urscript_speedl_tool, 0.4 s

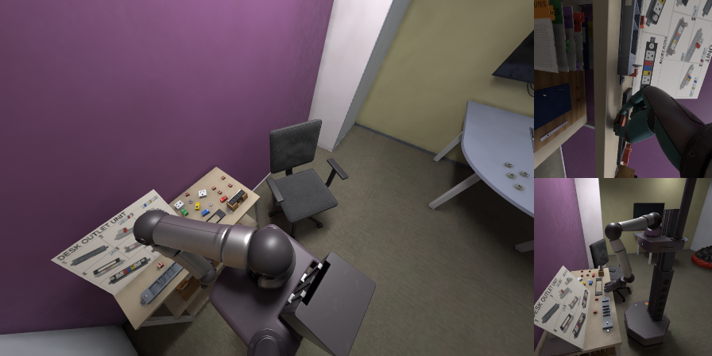R -340 983 295, 12 64 76, -99 0 15, 10, tips 14 28 124, 15 61 126, 6 44 71, -10 41 62, -21 39 56. Base. Camera 1776, 0 80 60, 100 0 0

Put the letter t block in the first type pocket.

speedl(in_tool([-0.032, 0.001, -0.026, 0.00, 0.00, 0.00]), a=5)
rq_move(255)
set_thumb([0.000, 0.000, 0.000])
set_index([0.000, 0.000, 0.000])
set_middle([0.000, 0.001, -0.007])
set_ring([0.000, 0.000, -0.003])
set_little([-0.001, 0.000, -0.005])
set_base([0.000, 0.000, 0.000])
